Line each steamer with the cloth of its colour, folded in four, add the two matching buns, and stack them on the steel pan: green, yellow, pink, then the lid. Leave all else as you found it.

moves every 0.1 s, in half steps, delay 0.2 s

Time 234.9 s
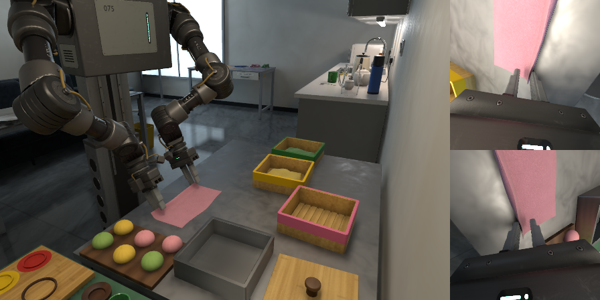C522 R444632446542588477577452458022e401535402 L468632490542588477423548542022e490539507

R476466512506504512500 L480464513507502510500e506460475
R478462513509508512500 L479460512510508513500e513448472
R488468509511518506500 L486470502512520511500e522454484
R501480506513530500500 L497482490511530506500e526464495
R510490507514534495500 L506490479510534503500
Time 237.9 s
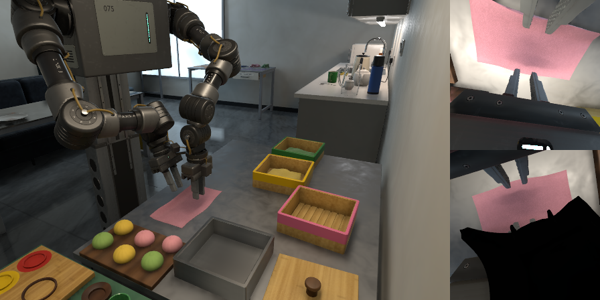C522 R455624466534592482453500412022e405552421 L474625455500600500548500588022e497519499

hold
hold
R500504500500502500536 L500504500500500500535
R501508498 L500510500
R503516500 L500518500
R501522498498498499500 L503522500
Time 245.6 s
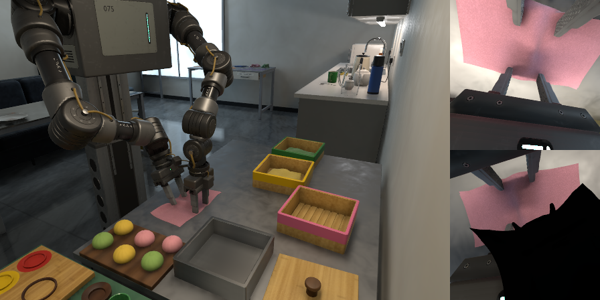C522 R456635465535592481453500412049e404552420 L475636455500600500547500588057e491528500

L503504500
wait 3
R500502500
hold
hold
R500498500500498500500 L502498501
R500494500 L502494501
R502490501 L503492502
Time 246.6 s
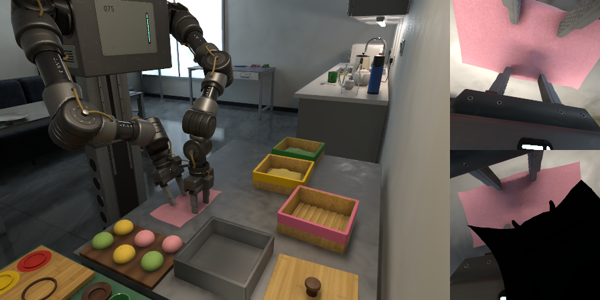C522 R456635465535592482453500412058e404552419 L476636455500600500547500588058e491528500

R501490506 L502492504
R500494507 L500496507
R501498508499500502500 L498498509
L500500507
hold
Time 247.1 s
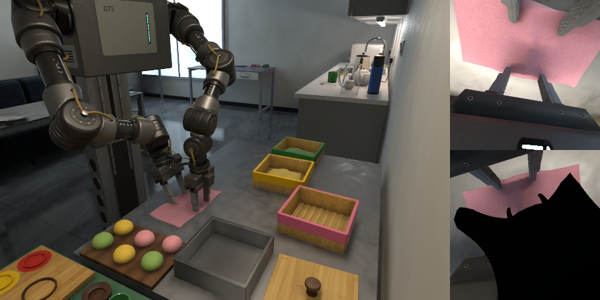C522 R456633466535592482453500411058e404553421 L476634456500600500547500588058e493527501

hold
hold
R499502502 L497502500
R499504502501500498500 L497504500
R500506500 L498506499
R500506500 L500504500
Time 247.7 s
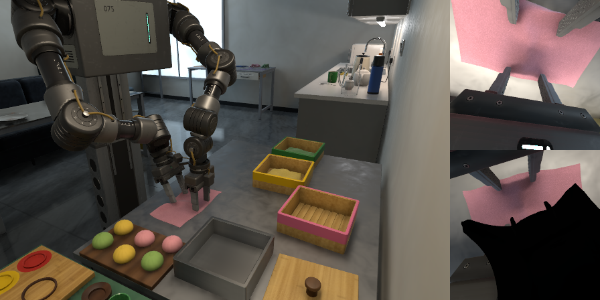C522 R456634467535592482453500412058e404553421 L476635456500600500547500588058e493527501

L500502500
hold
hold
R500500500
R500502500 L500502500
R500504500 L500504500
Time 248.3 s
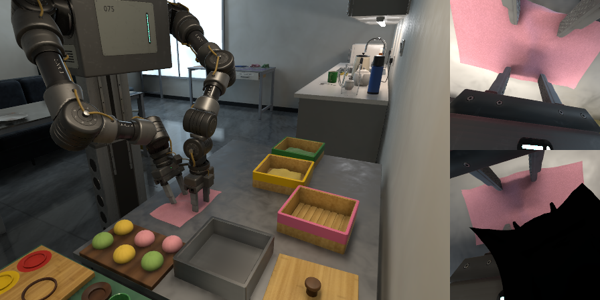C522 R456634467535592482453500412058e404552421 L476635456500600500547500589058e493528501

R500506500 L499506502
R500506500 L499506502
R500506500 L500506500
L500506500
hold
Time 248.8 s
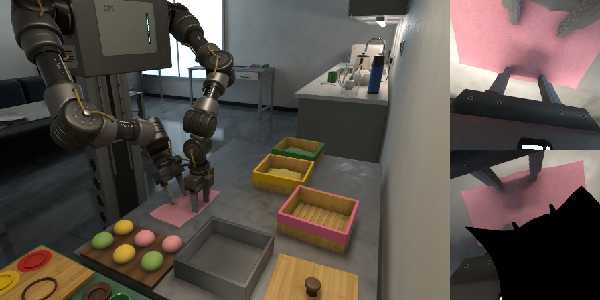C522 R456635467535592482453500412058e404552421 L476636456500600500546500589058e492528501

R500506500502500501500
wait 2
R500506500502500501490 L500506500500500500490
R500506500502500501490 L500504500500500500490
R500506500500500500490 L500504500500500500490
R500504500 L500506500500500500490
L500504500500500500490
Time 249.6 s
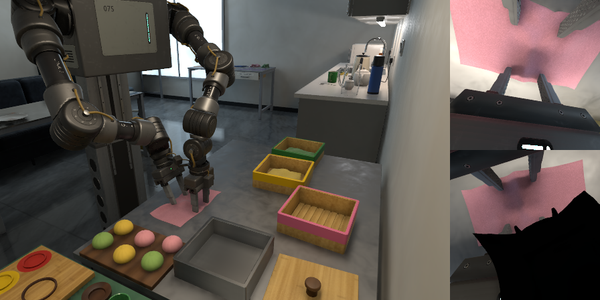C522 R456635467535592482453500412058e404552421 L475636456500600500546500589048e492528501

hold
R498506499502498501490 L502506501
hold
hold
L502504501
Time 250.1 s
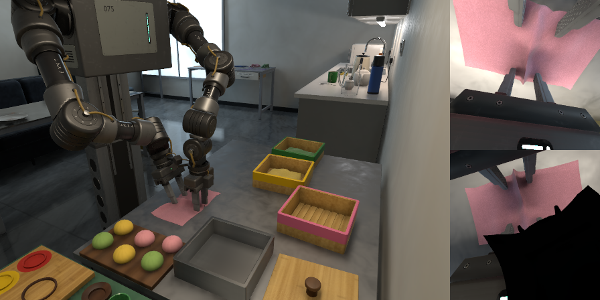C522 R456635467535592482454501411048e404552420 L475636456500600500546500589038e492528501

R501504498 L502504501500502500503
hold
L500506500500500500500
L500506500500500500497
hold
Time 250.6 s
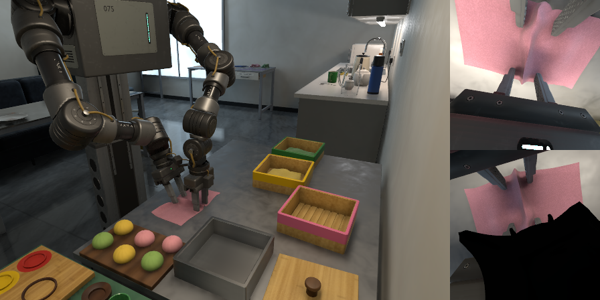C522 R456635467535592483454501411040e404552420 L475636456500600500547500588041e492528501

hold
hold
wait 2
R500506500500500500490 L502506501500500500490
R500506500500500500490 L502506501500500500490
R500504500500500500490 L502504501500500500490
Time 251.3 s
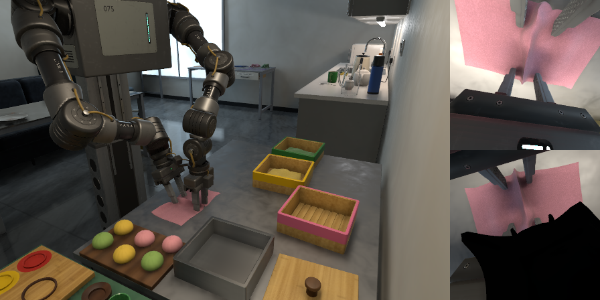C522 R456635467535592483454501411040e404552420 L475636456500600500547500588031e492528501

R500504500500500500490 L501504498500500500490
L501506498500498500490
R498506499500500503497
L502506501500500500500
L502504501
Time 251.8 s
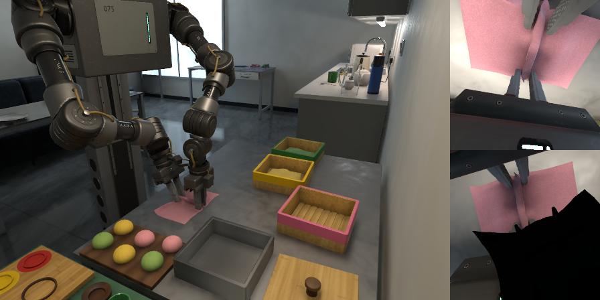C522 R456635467535592482454501411019e404552420 L475636456500600500547500589018e492528501

R500506497500500500500
hold
hold
hold
R500506497499500502490 L501504498500500500491
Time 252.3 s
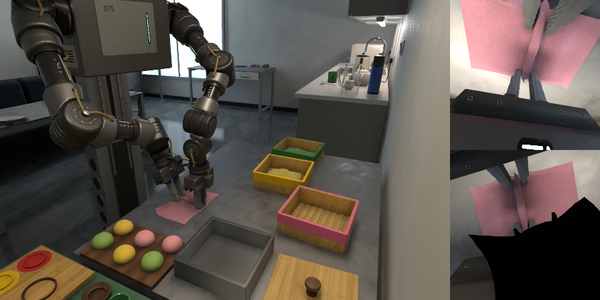C522 R457635467535592483454501411019e404552420 L475636456500600500547500588018e493528501

R500506497499500502490 L501506498500500500491
R498506499500500500490 L502506501500500500491
R498506499500500500494 L502504501500500500495
R498506499500500503494 L502506501500500500495
R498506499 L502506501500500500495
hold
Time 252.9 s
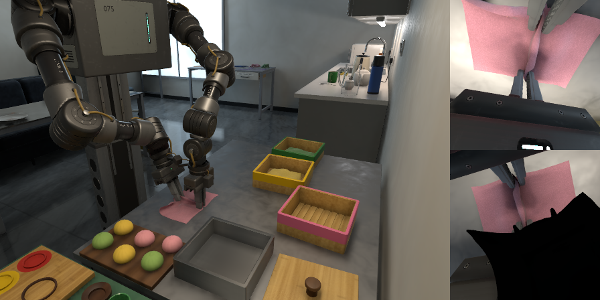C522 R457635467535592482454501411003e404552420 L475636456500600500547500588009e493528501

R498506499500500500500 L503504500
hold
hold
L503506500
hold
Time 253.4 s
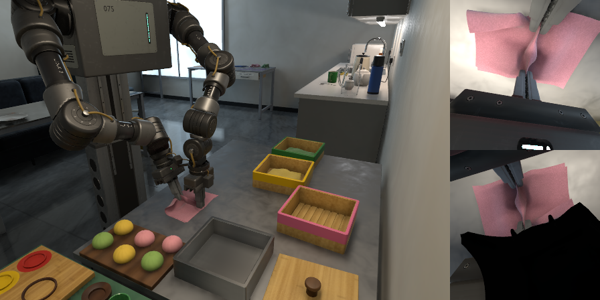C522 R457635467535592482454501411003e404552420 L475636457500600500547500588002e493528502

hold
hold
L503504500
hold
L503506500
hold
hold
L503504500
hold
L503506500
hold
hold
hold
L503504500
hold
hold
L503506500
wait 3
L503504500
hold
hold
L503506500
hold
hold
L503504500
hold
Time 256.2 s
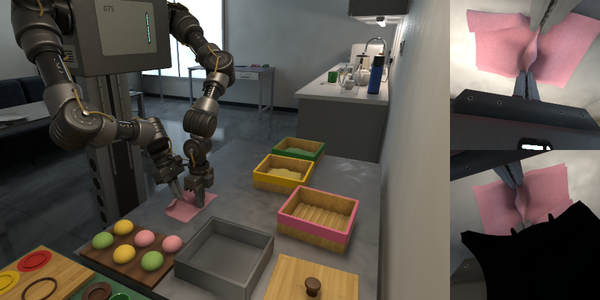C522 R457635467535592482454501411003e404552420 L475636457500600500547500588002e493528502

L503506500
hold
hold
L503504500
hold
L503506500
hold
hold
hold
R498508499 L503504500
hold
R498506499 L503506500
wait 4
R498502499 L503502500
R498498499 L503498500
R500492500 L503490500
R499484502 L501484498
R499480502 L500480500
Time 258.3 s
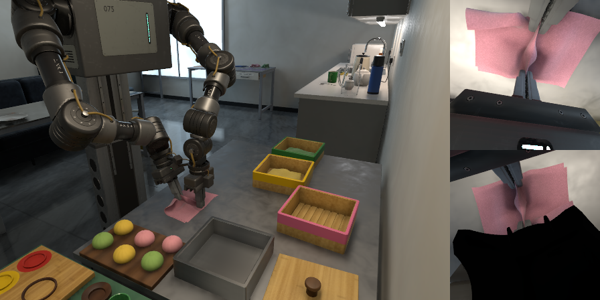C522 R457634466535592482454501411002e404553420 L476634456500600500547500588002e494528502

R499480502 L500478500
R499478502 L500478500
R500478500 L501478498
R500480500e502500507 L500480500
R499482502 L502482501
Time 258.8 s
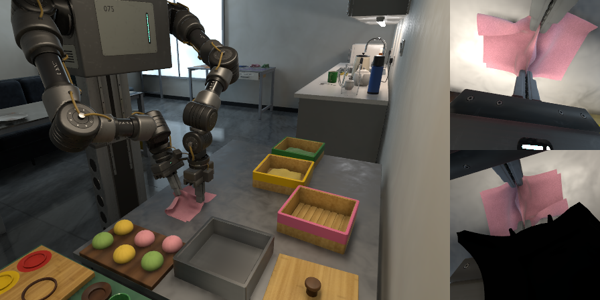C522 R456628467535592482454501411002e402554421 L475629456500600500547500588002e496524502

R499486502 L502486501
R500490500 L500490500
hold
hold
hold
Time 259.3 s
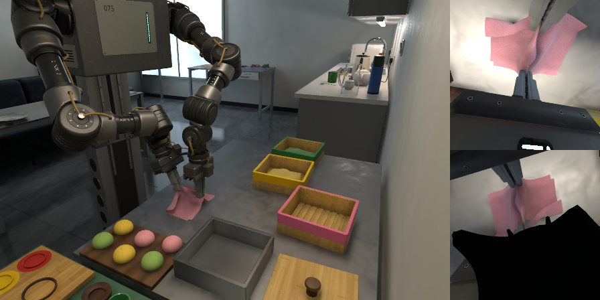C522 R456625467535592482454501411002e403554422 L475626456500600500547500588002e498522502

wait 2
R498486499500498500500 L502486501500498500500
R498470499500494500500e510496500 L502470501500494500500
R500448500500488500500e546460485 L503450502500488500500
R500434497500482500500e585406463 L504436505500482500500
R502432491499476502500e579390451 L510432507500476500500
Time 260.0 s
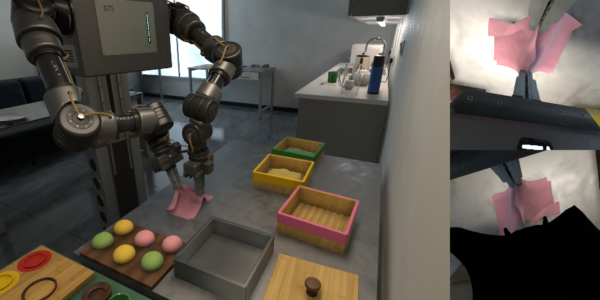C522 R456621466535592484456501410002e406551421 L475622457500600500544500590002e501519502

R504442485499472502500e547400450 L514440508500470500500
R509450482500468503500e519414447 L520448507501466498500
R514454478500464503500e497432448 L524454505501464498500
R520460477502464501500e477454453 L526460505500464500500
R523464480500466500500e472464457 L528464506500466500500e524472511
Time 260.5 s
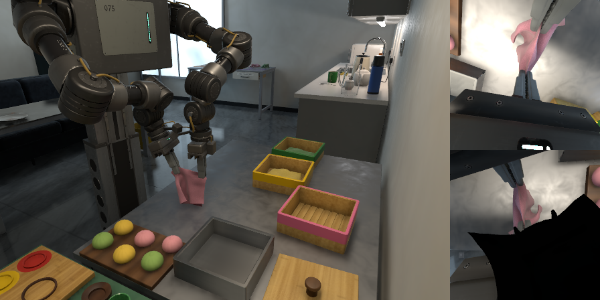C522 R458605463538592492480500402002e417527408 L479606459500600500520500598002e508511506

R528468479500464500500e473468462 L530468507500464500500e520464507
R530470480500464500500e475470466 L529470504500464500500e517468508
R532472477500464500500e477472470 L532474504502464501500e517472508
R532476477502466501500e482472477 L530478503502466501500e518470506
R536480475502466501500e487474480 L530480503500466500500e515476506
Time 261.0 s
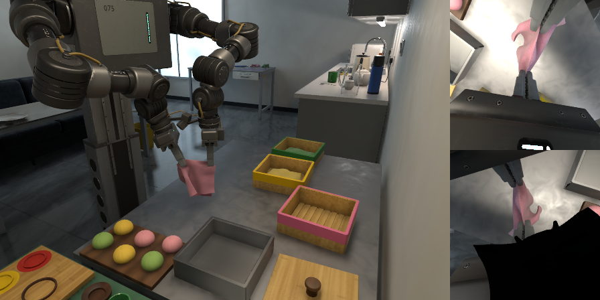C522 R465596457538592505513500401002e411518399 L486597460500600499487501599002e514503509

R538482476500464500500e494474485 L530482503501464498500
R540482477500464500500 L530484503501464498500
R541484475500466500500 L530486500500466500500e512486511
R540486477496468499500 L530486500494468501500e518488519
R537488477490470497500 L527488500488468499500e526494532
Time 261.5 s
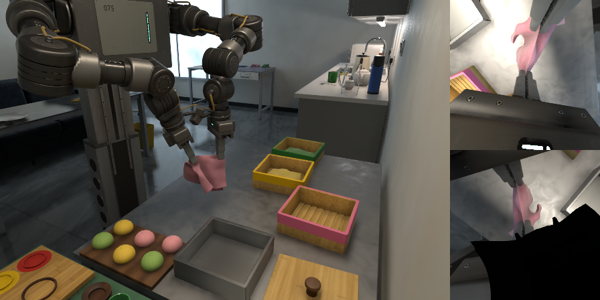C522 R475591451534592517544501410002e410512395 L494592460500600500456500590002e517498511

R537492480482470497500 L524488501484470498500
R538494483478472499500 L524490501480474497500
R538492483477476498500 L526490499477474498500
R534494485477478498500 L523492500478476499500
R526496489482482497500 L516494499486482499500
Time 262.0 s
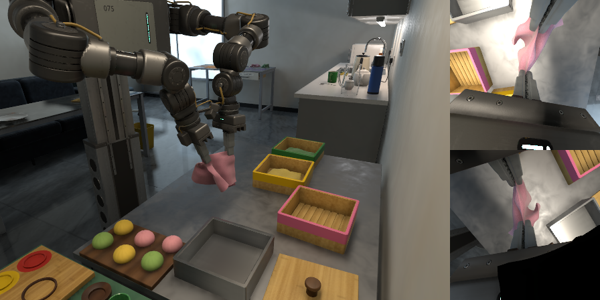C522 R485589446531594514567489426002e419505400 L501589460503599487434512574002e525499521

R516498492488488499500 L510494500491488498500
R506500495 L503496500494494498500
hold
L500500500500500500500
hold
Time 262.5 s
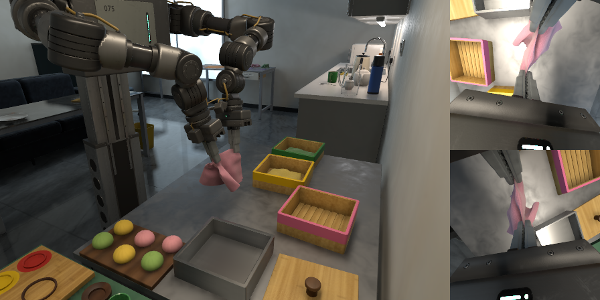C522 R490588444531595507575480436002e423503403 L504587460506597477425520563002e527500526

hold
hold
hold
hold
hold
